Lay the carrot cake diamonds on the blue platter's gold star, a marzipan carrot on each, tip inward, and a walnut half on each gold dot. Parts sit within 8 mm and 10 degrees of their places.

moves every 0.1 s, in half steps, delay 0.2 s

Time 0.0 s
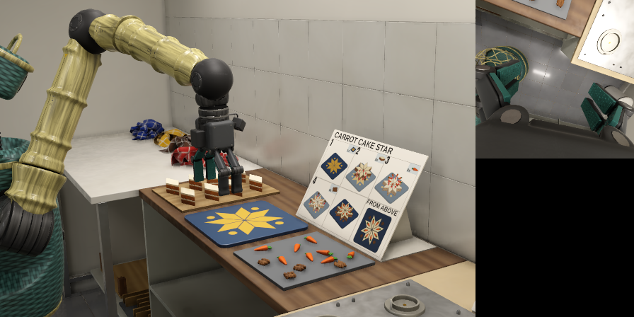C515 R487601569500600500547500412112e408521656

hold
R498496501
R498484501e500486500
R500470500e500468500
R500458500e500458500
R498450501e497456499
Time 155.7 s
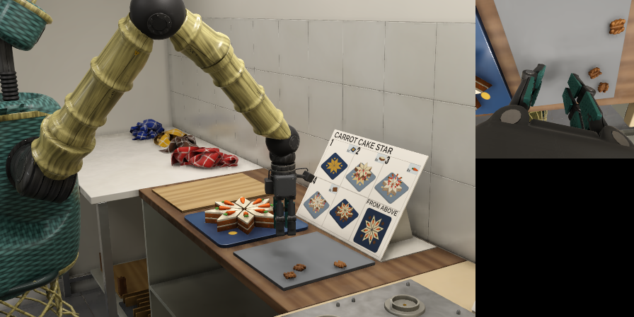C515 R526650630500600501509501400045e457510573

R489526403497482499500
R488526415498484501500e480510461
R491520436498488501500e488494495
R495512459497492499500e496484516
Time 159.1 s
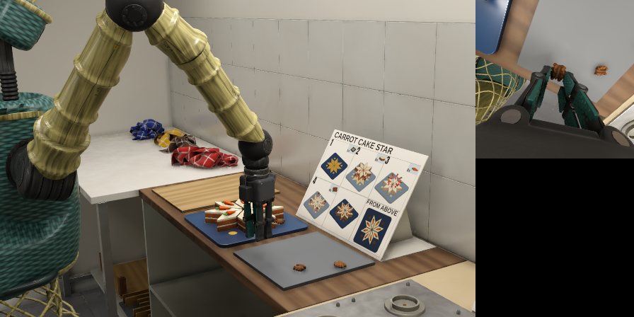C515 R508649634500600499569499428025e450503578

R455500599503464501500e522500547
R457500598501464502500e523502549
R458502593500468500500e523504549
R463502581502472499500e520504544
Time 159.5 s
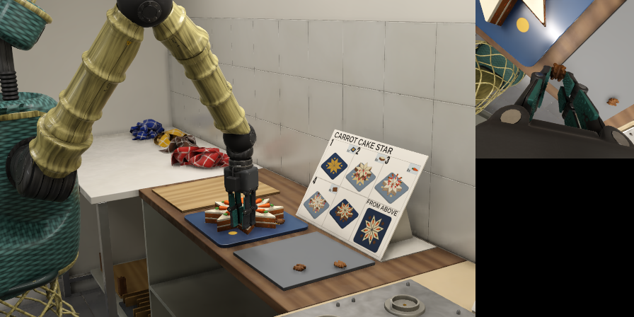C515 R497649655500600499586500449025e455502589

R473500561503478501500e516504532
R482500540503486501500
R490500519503494501500
R497500506501498502500
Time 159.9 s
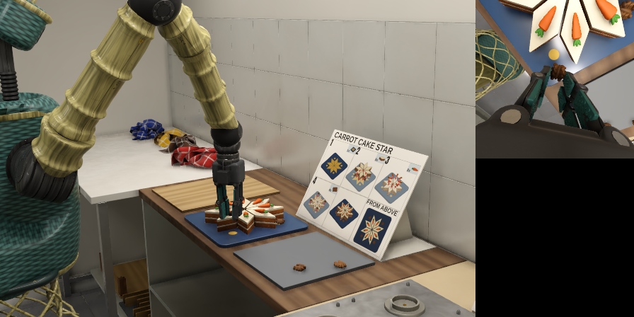C515 R490650671501600499594499466025e458502598

hold
hold
R503524501
R503546501
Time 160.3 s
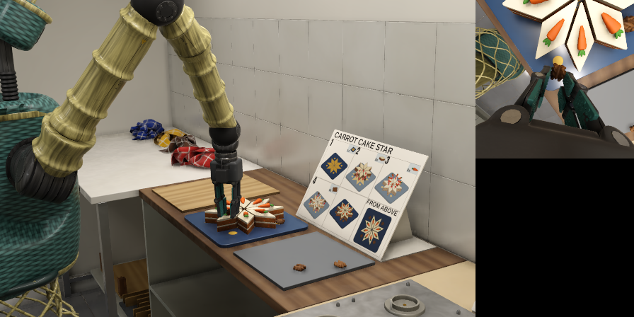C515 R490650672500600500595500468025e458502598

R503560505
R502560508
R501546506e527518535
R502528503502500499506
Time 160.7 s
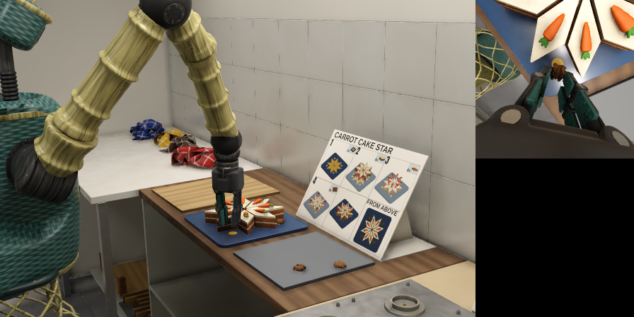C515 R490660673500600500595500468025e465506608

R501512502
hold
hold
hold
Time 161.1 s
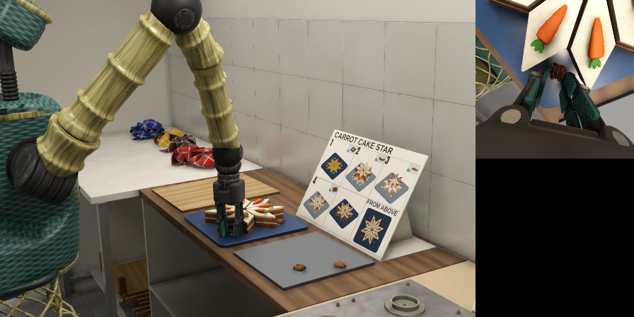C515 R491665673500600500595500468031e467508610

hold
R499486498
R498470497
R497454495
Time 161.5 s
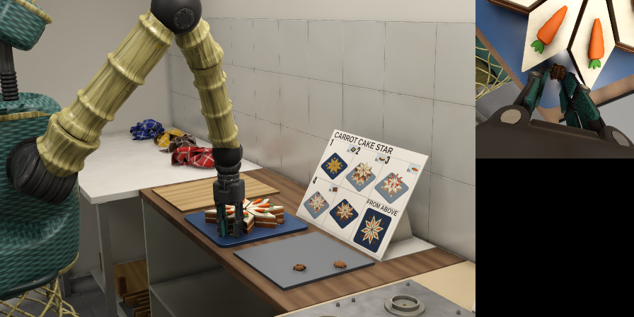C515 R491665673500600500595500468031e466507609

R499446489498498501500
R518446476498488501500
R540454461500480500513e491514408
R561470445500474500500e504530401
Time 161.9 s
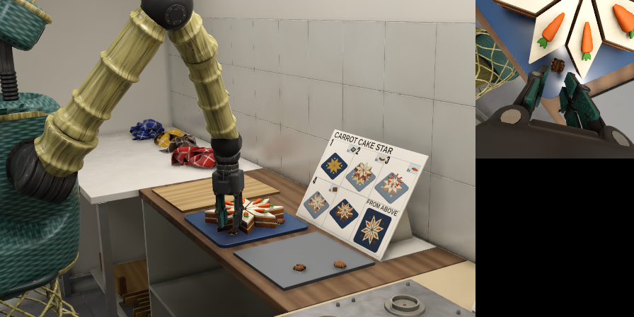C515 R491655671500600500595500470031e461504598

R575486437500472500500e513542410
R581496436499472498500e515548418
R582498437499472498500
R581500436499472498500
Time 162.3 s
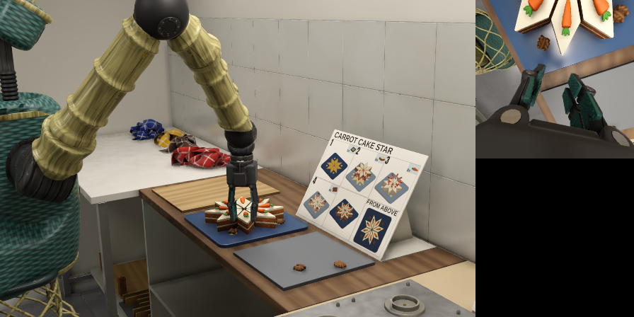C515 R505649659500600501599501489044e463513577

R581502436497470499500e513548442
R581504436497470499500e515550445
R582506437499472498500e513550451
R582510437499472498500e516548459
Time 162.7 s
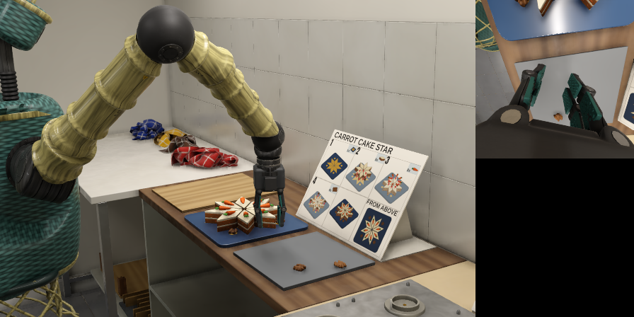C515 R523649645499600500599501511044e466524563

R581516436499472498500e517550465
R579522437499472498500e520550470
R577526440499472498500e521550476
R571524446499474498500e520546482
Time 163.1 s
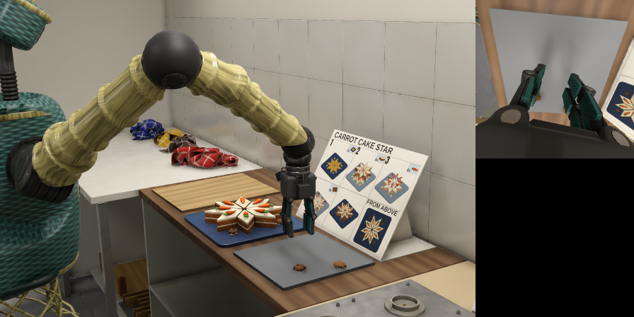C515 R541652631499600501595500532044e470536554

R560524452499476498500e518542487
R545518465499482498500e513528495
R529512479499490498500e510518497
R514504492499496498500
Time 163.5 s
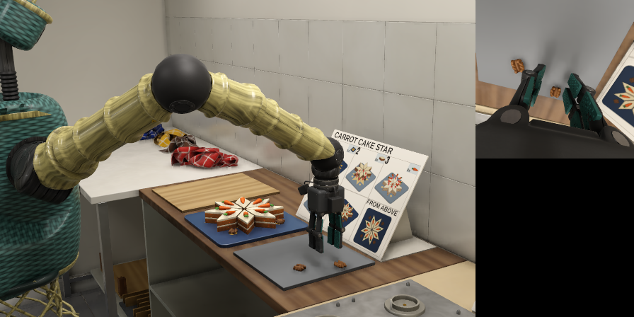C515 R555657620499600501587500549044e474545551

hold
hold
hold
hold
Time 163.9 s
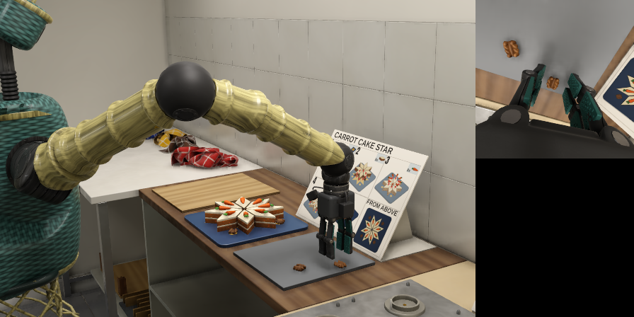C515 R558659618500600500585500552044e474546551

R498498501
hold
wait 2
R499516503500500500494
R500532504
